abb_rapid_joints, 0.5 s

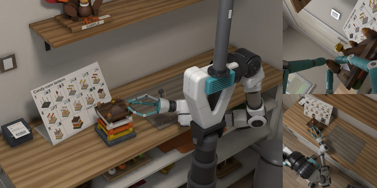R joints -1 26 -49 106 -31 23 -137, 408 151 205, 37 91 19, 14 15 -98, 21, tips 0 -16 199, 16 9 200, -14 8 199. Torso joints 430. Base. Camera -1100 1053 1482, 69 -45 -57, -54 -84 0
MoveAbsJ [-1.1,26.5,-48.9,106.4,-30.9,23.2,-136.9], vmax, fine, tool0;
g_MoveTo 20.9;
Set_thumb [0.0,-15.8,198.8];
Set_index [16.5,8.6,199.6];
Set_middle [-14.3,7.7,199.4];
Set_torso [430.5];
Set_base [0.0,0.0,0.0];

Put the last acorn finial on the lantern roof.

MoveAbsJ [-2.3,25.6,-47.9,103.6,-30.5,26.1,-138.7], vmax, fine, tool0;
g_MoveTo 5.9;
Set_thumb [0.0,-13.9,198.2];
Set_index [8.1,6.1,197.1];
Set_middle [-5.5,5.6,197.2];
Set_base [0.2,0.0,0.0];
